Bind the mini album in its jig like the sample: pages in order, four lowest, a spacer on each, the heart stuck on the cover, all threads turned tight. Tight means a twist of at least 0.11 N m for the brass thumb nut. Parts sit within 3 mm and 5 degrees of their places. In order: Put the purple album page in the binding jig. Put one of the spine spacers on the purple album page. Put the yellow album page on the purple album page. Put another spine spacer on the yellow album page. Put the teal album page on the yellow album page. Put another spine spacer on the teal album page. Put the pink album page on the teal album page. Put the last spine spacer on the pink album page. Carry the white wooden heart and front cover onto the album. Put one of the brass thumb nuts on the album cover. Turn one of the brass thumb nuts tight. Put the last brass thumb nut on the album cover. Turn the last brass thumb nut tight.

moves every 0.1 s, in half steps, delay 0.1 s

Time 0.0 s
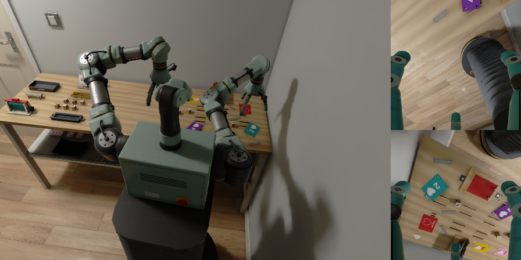C544 R581691494500600500402500518142t500418647i571541647m429541647e527661459 L469671481500600500598500482142t500582647i571459647m429459647e401627467

R500498497 L500498497
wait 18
B501504499
B504513496
B508527491
B513540487
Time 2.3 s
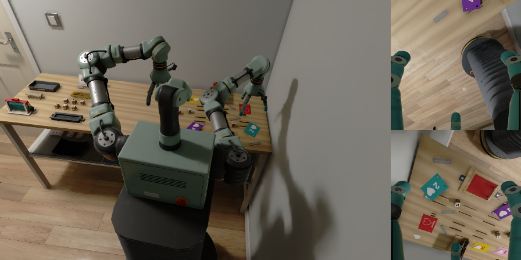C544 R580691494499600500402499519142t500418647i571541647m429541647e524661461 L467670482499600500598501481142t500582647i571459647m429459647e398627470

B517552484
B519559482
B520562481
B519561481
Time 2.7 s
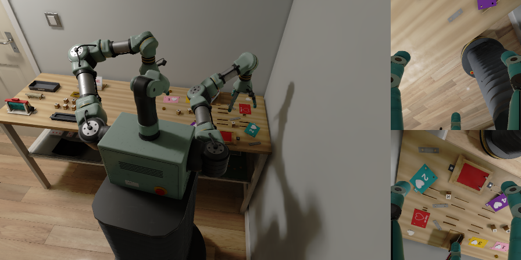C544 R565691501500600500403500523142t500418647i571541647m429541647e512661467 L452671494500600500597500477142t500582647i571459647m429459647e387627481

B518557482
B516549484
B512538488
B508525492
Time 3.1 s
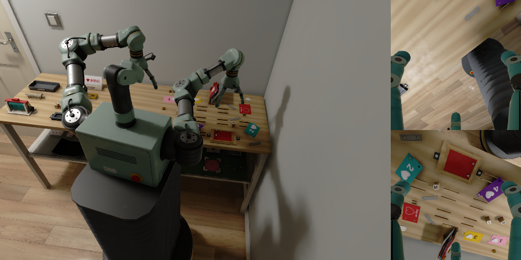C544 R551691508500600500404500528142t500418647i571541647m429541647e496661477 L438671506500600500596500472142t500582647i571459647m429459647e372627498

B503512496
hold
hold
hold
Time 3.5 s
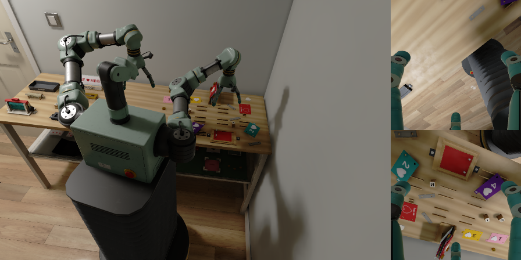C544 R549691509500600500404500529142t500418647i571541647m429541647e492661481 L436670508500600500596500471142t500582647i571459647m429459647e369626503

hold
hold
hold
hold
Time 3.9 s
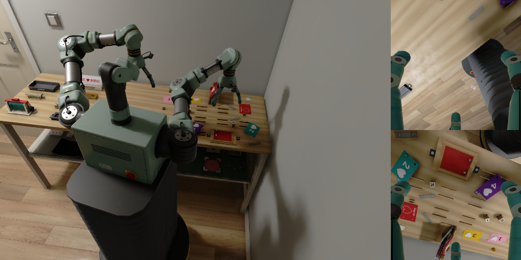C544 R549691509500600500404500529142t500418647i571541647m429541647e492661480 L436671508500600500596500471142t500582647i571459647m429459647e368627502

hold
hold
hold
hold
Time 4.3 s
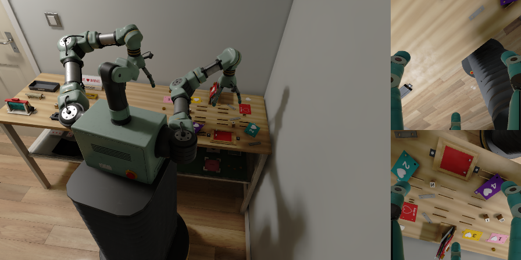C544 R549691509500600500404500529142t500418647i571541647m429541647e492661480 L436670508500600500596500471142t500582647i571459647m429459647e368627502

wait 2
R502498496
R504496495500498497500
R507494492
R510492493499496496500
R512490493500496493500
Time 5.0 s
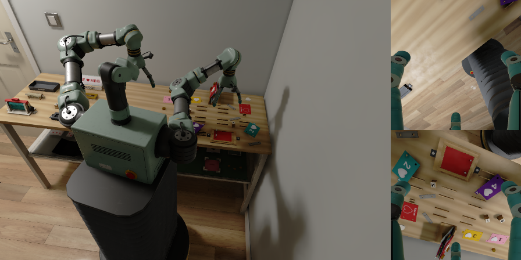C544 R550691509501600500404501528142t500418647i571541647m429541647e492661480 L436671508500600500596500471142t500582647i571459647m429459647e368627502

R514488492499494491500
R517488490499494488500
R519484489499492488500
R523482488498490487500e512516499
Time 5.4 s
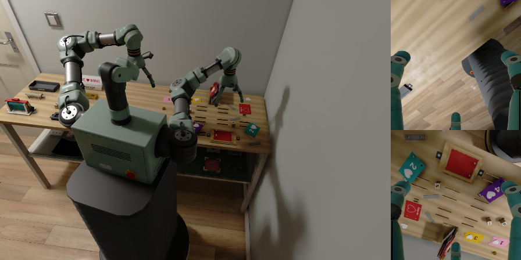C544 R552689508506600499403506525142t500418647i571541647m429541647e492662480 L436671508500600500596500471142t500582647i571459647m429459647e368627502

R523480488497488485500e514518499
R527478486495488484500e516524498
R527476486496488481500
R528474484495486479500
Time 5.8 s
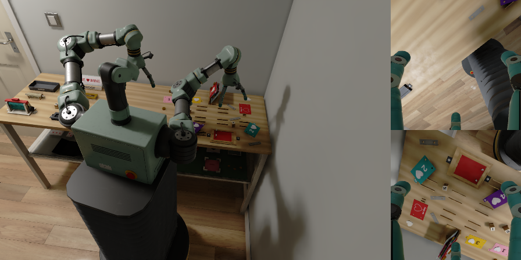C544 R556687506514599498403514519142t500418647i571541647m429541647e493664480 L436670508500600500596500471142t500582647i571459647m429459647e368627502

R527470483493484478500
R527468483492482476500e514520499
R527464483492480476500e516522498
R527462483488480474500e520528497
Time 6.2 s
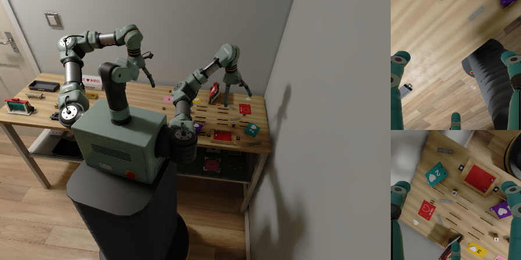C544 R561682504526596496404526510142t500418647i571541647m429541647e495666480 L436671508500600500596500471142t500582647i571459647m429459647e368627502

R525460484487478472500e518526497
R523458483486478471500e518528497
R519456486485476469500e515528497
R517452485482476469500e516530495
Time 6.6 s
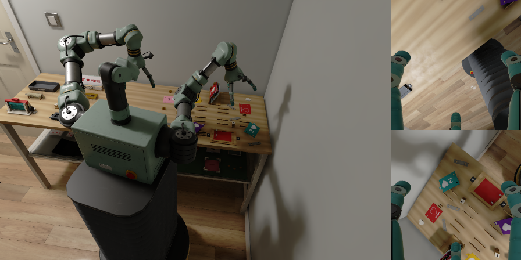C544 R565676502541591494409541496142t500418647i571541647m429541647e497670480 L436670508500600500596500471142t500582647i571459647m429459647e368627502

R513450488478474467500e518532494
R509448489477472465500e520536493
R501448492473472463500e515534494
R495446494470472462500e516540491
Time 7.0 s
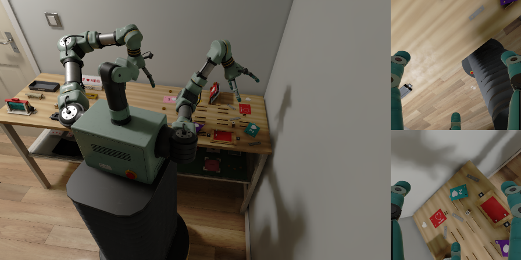C544 R568668500559581491420556478142t500418647i571541647m429541647e499675479 L436670508500600500596500471142t500582647i571459647m429459647e368627502

R490446497467470462500e516538491
R484446499466470460500e517540490
R477448502463470460500e515540489
R469448505459470458500e515544487
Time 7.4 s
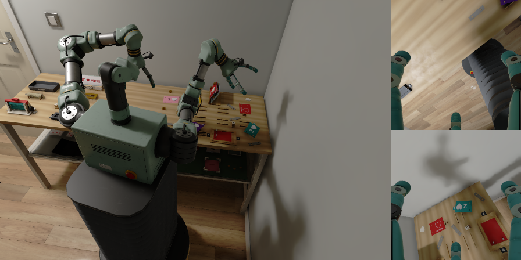C544 R567658500578562490442566452142t500418647i571541647m429541647e501683477 L436671508500600500596500471142t500582647i571459647m429459647e368627502

R460452510456470457500e517544485
R452456513453470455500e515546484
R443460517453470455500e517546483
R437466519451472454500e519546481
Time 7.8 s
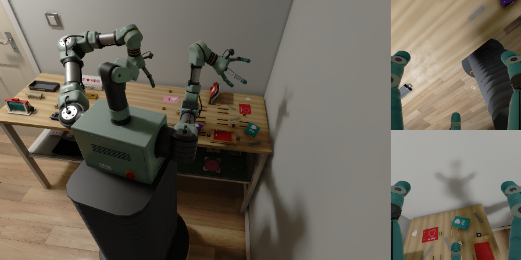C544 R561649502592538492469562428142t500418647i571541647m429541647e503690475 L436670508500600500596500471142t500582647i571459647m429459647e368627502

R433470524453474453500e525546479
R432476525459476451500e532546476
R437484529469478448500e544542475
R445490530487478448500e562538472
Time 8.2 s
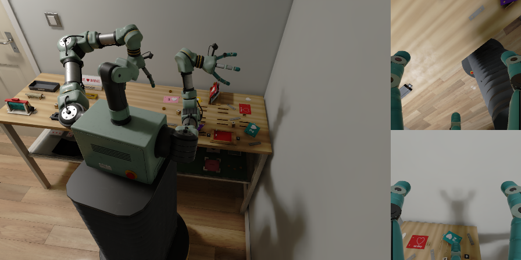C544 R549644506599510501496545411142t500418647i571541647m429541647e507698471 L436671508500600500596500471142t500582647i571459647m429459647e368627502

R462500536505478449500
R484510536523476453500
R510518535533474461500
R533526528539472469500e625500453
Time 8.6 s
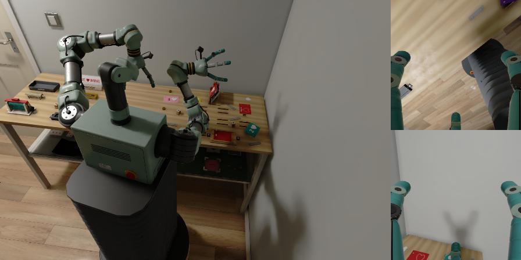C544 R543643512598484511517544412142t500418647i571541647m429541647e517702467 L436671508500600500596500471142t500582647i571459647m429459647e368627502

R555534517538472477500e624496446
R570542504533472481500e625498433
R582550490521474482500e629498418
R588554475509476481500e627502402
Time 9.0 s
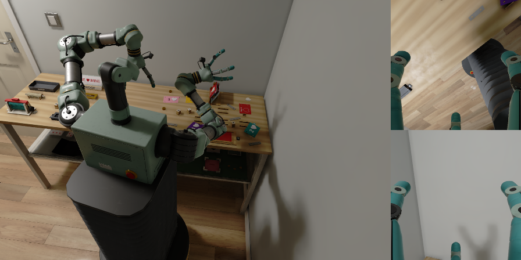C544 R550648517592465520538556427142t500418647i571541647m429541647e537702459 L436671508500600500596500471142t500582647i571459647m429459647e368627502

R589556459495480479500e622504386
R583554444481482477500e615506373
R572550432470484472500e607502362
R556544427460484470500e597496352
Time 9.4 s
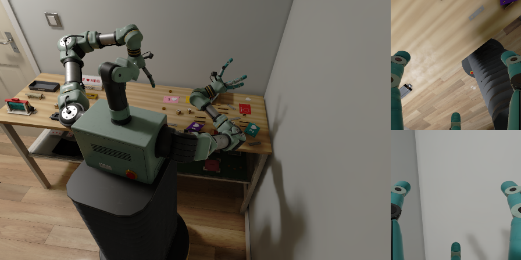C544 R564657512583455531553551433142t500418647i571541647m429541647e558703441 L436670508500600500596500471142t500582647i571459647m429459647e368627502

R541538423452484465500e587486347
R523534423450482465500e577472347
R506532424448480463500e569458348
R489528424449476461500e561444349
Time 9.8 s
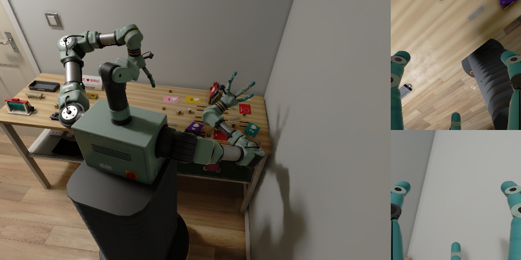C544 R572664500571451551567523429142t500418647i571541647m429541647e574701415 L436670508500600500596500471142t500582647i571459647m429459647e368627502

R473520426451470457500e549430350
R455504431459464451500e540418359
R439484443471458444500e529412377
R426472460484454440500e518420405
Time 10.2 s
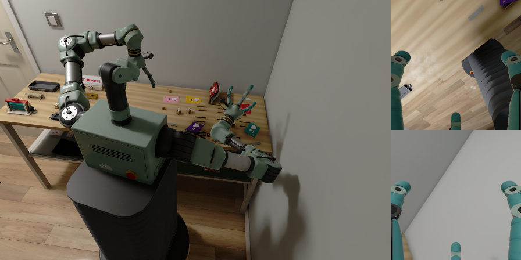C544 R567668488545454576579482442142t500418647i571541647m429541647e584687385 L437670508500600500596500471142t500582647i571459647m429459647e368627502

R419472477493452436500e511432430
R418484493495452432500e506448451
R422504502491452427500e504454465
R433530510486456423500e503466473
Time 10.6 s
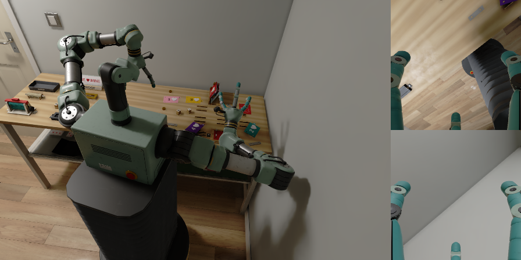C544 R555665484511449586581454463142t500418647i571541647m429541647e585678376 L436670508500600500596500471142t500582647i571459647m429459647e368627502

R451556514478462419500e501470482
R474574519477474418500e500486490
R497578522481486420500e499500498
R511564525493494426500e499514508
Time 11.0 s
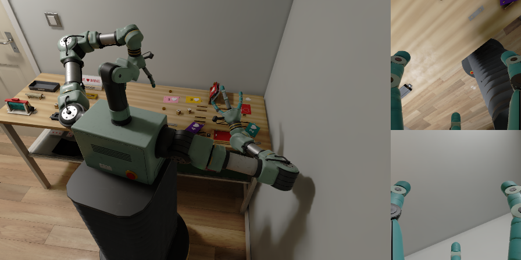C544 R545672486471462588558420485142t500418647i571541647m429541647e586672372 L437670508500600500596500471142t500582647i571459647m429459647e368627502

R513542525508498432500e497528517
R503518525522496439500
R486500525534492445500
R465484523543486451500
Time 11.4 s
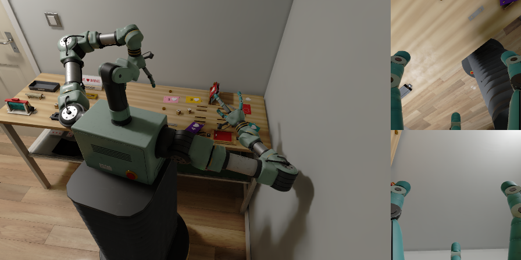C544 R547682491455477586518403483142t500418647i571541647m429541647e585677375 L437670508500600500596500471142t500582647i571459647m429459647e368627502

R444476519550482453500
R427474516554476455500e493550572
R414476511557472456500e492544580
R405480510556468454500
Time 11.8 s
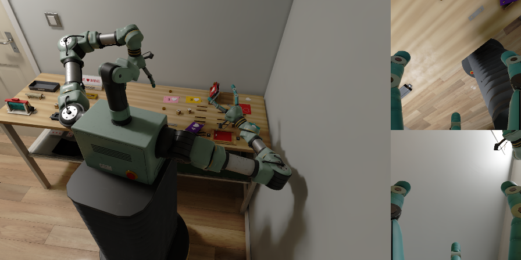C544 R539679494441469575498408461142t500418647i571541647m429541647e584684381 L437670508500600500596500471142t500582647i571459647m429459647e368627502

R402488508553466454500
R400496506550464453500
R402504505546464451500
R405512505545464450500
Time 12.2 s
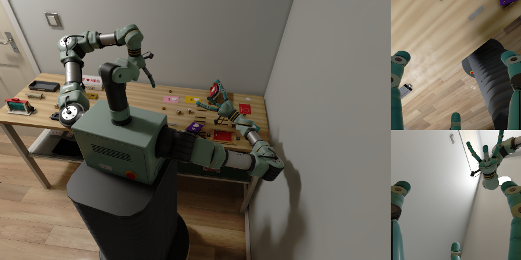C544 R524677496421467552487427433142t500418647i571541647m429541647e583690396 L437670508500600500596500471142t500582647i571459647m429459647e368627502

R409518507542464449500e483490602
R414524508539464449500
R423528509535464447500
R431532511534466445500
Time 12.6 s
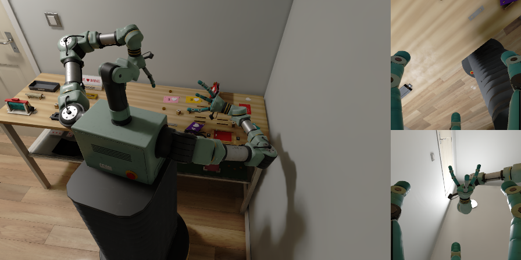C544 R508680496405482527485450415142t500418647i571541647m429541647e580690411 L436670508500600500596500471142t500582647i571459647m429459647e368627502

R438534513531466445500
R447534516531468445500
R457534519529470444500
R467534522526472444500e469454580
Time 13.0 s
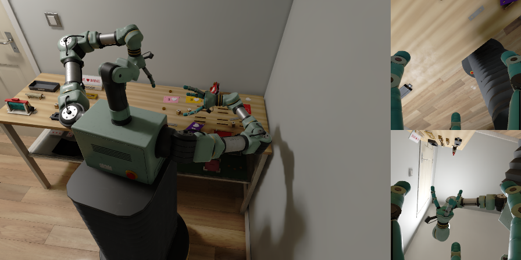C544 R497687498401509507491471405142t500418647i571541647m429541647e576684426 L436670508500600500596500471142t500582647i571459647m429459647e368627502

R476530525524474445500e467452576
R484526526523476443500e466448572
R494522529521478445500e465444568
R502518530520480446500e464444563
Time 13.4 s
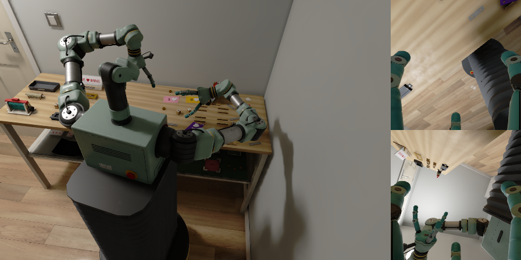C544 R493694502408539495500487401142t500418647i571541647m429541647e572676439 L436670508500600500596500471142t500582647i571459647m429459647e368627502

R509516533518482447500e466442555
R515510534517484448500e463442554
R519506533514488448500e464438549
R522500531512490449500e463444544
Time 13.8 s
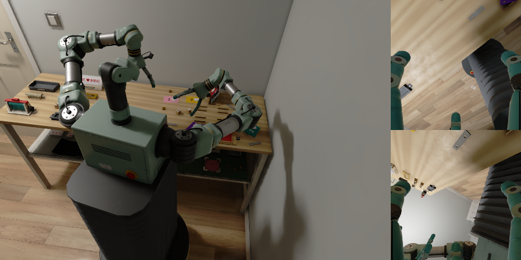C544 R495698508427568491509497400142t500418647i571541647m429541647e565664450 L436671508500600500596500471142t500582647i571459647m429459647e368627502

R528498529512492452500e467446536
R530494528511492455500e466450535
R533490525510494456500e466450532
R535488524508496457500e467452529
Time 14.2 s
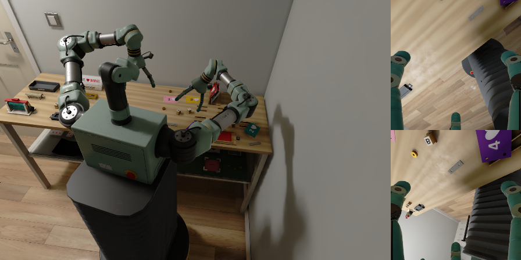C544 R500699513446584493514500401142t500418647i571541647m429541647e562658454 L436670508500600500596500471142t500582647i571459647m429459647e368627502

R535486521508496460500e469454525
R534484520506498464500e471458521
R532484516505498466500e475464516
R531482515505500469500e475466516
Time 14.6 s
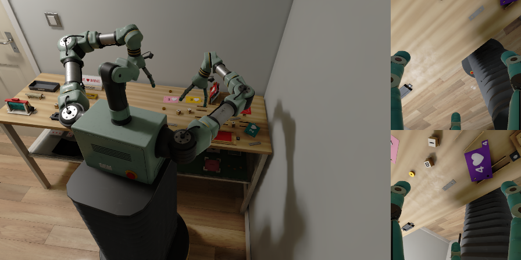C544 R507697518470595496516501401142t500418647i571541647m429541647e556648458 L436670508500600500596500471142t500582647i571459647m429459647e368627502

R529480513505500469500e475470516
R528480512504502472500
R527480510502502476500
R523482508503502480500
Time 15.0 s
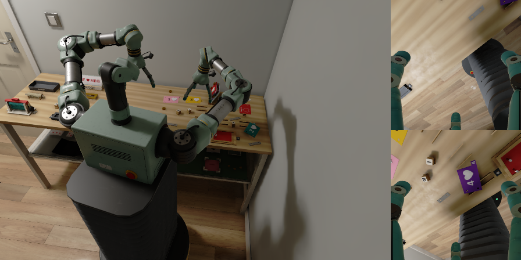C544 R512695520485599498516500401142t500418647i571541647m429541647e554645459 L436670508500600500596500471142t500582647i571459647m429459647e368627502

R519484506503502483500
R515486504504502485500
R514486502502502486500e488492507
R511490502
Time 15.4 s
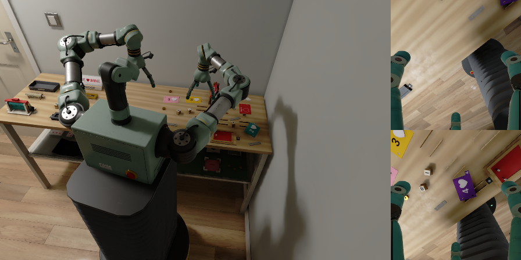C544 R516692522495600499515500401142t500418647i571541647m429541647e552640460 L436671508500600500596500471142t500582647i571459647m429459647e368627502

R507492500500500493500
hold
hold
R500496497
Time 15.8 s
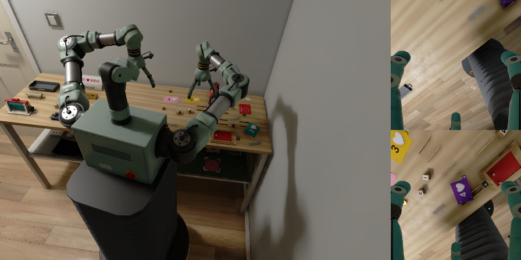C544 R518691522500600500514500401142t500418647i571541647m429541647e551639460 L436671508500600500596500471142t500582647i571459647m429459647e368627502

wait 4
R499496496
hold
R499494496
hold
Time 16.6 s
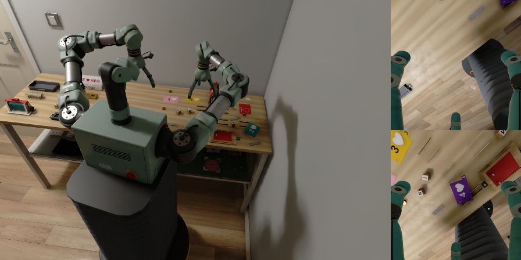C544 R518691522500600500515500401142t500418647i571541647m429541647e551639460 L436670508500600500596500471142t500582647i571459647m429459647e368627502

hold
hold
R513494471500494500500
R530488443500490500500
R554480404501486502500
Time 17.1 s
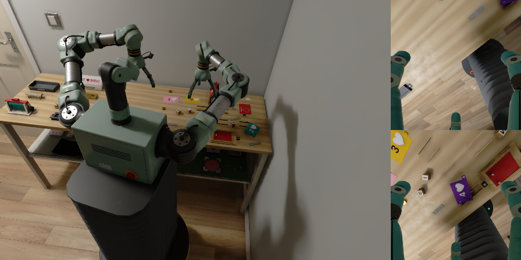C544 R518691521500600499515499401142t500418647i571541647m429541647e551639460 L436671508500600500596500471142t500582647i571459647m429459647e368627502

R567478382501484502500
R577480364501486502500
R579486361500488500500
R578496359
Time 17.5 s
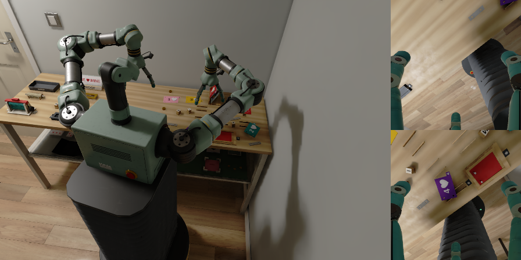C544 R528688505500600501523501403142t500418647i571541647m429541647e566638445 L436670508500600500596500471142t500582647i571459647m429459647e368627502

R576504360
R576512363499504498500
R574516367500508500500
R562516388500510500500
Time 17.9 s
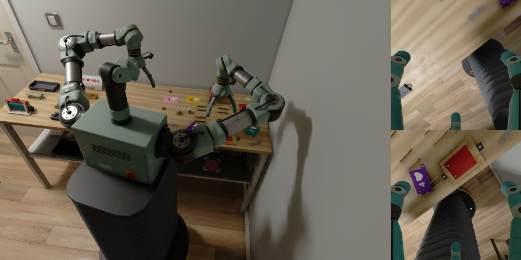C544 R542689479500600501525501403142t500418647i571541647m429541647e582641417 L436670508500600500596500471142t500582647i571459647m429459647e368627502

R545514413498508501500
R525508449
hold
hold
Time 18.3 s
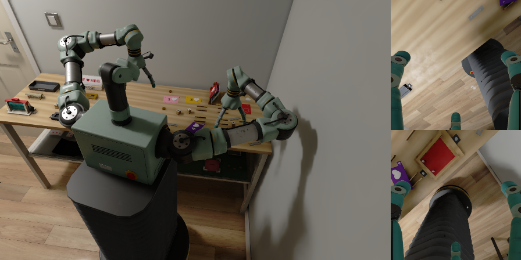C544 R550691466499600501521501402142t500418647i571541647m429541647e585644405 L437670508500600500596500471142t500582647i571459647m429459647e368627502

R497498500
hold
hold
B500500498
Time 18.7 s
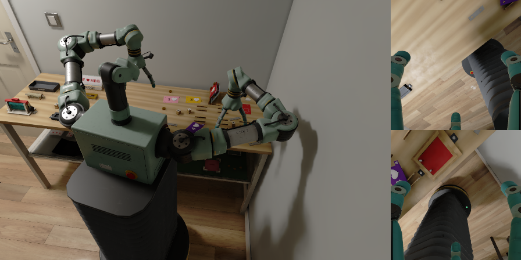C544 R550691465500600500521501402142t500418647i571541647m429541647e586644405 L436671508500600500596500471142t500582647i571459647m429459647e368627502

B501499491
B502499481
B504498469
B505498459
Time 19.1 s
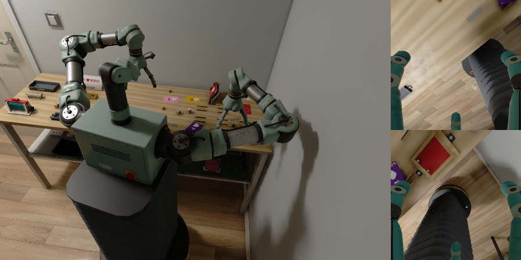C544 R552691463500600500519501402142t500418647i571541647m429541647e586644402 L439670508500600500595500469142t500582647i571459647m429459647e371627504

B506496449
B506496441
B507495433
B507495426
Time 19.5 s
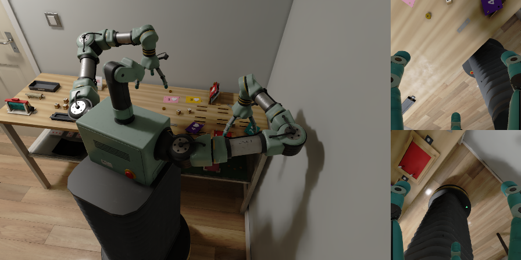C544 R562691450500600500506500400142t500418647i571541647m429541647e588644385 L456671510500600500590500457142t500582647i571459647m429459647e388627514

R498496497 B508494420
B509494416
B509494413
B509494412
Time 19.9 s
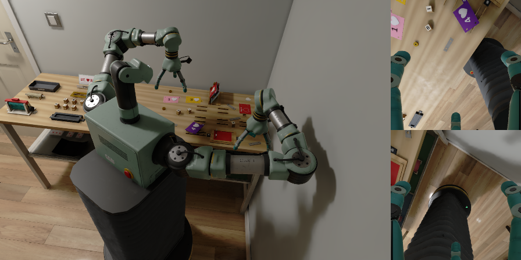C544 R574691425500600501484501401142t500418647i571541647m429541647e585644356 L483670506500600500579500439142t500582647i571459647m429459647e417627525

B509494412
B509494413
B509494415
B508495419
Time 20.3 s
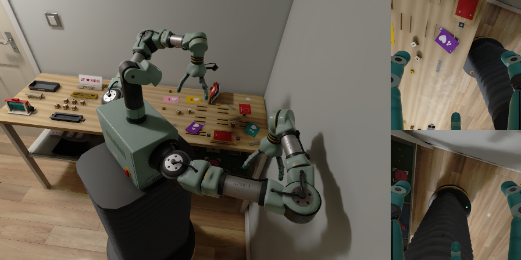C544 R581691395500600501461501408142t500418647i571541647m429541647e575644325 L512670496500600500562500421142t500582647i571459647m429459647e453627530

B508495425
B507496432
B507496440
B505497448
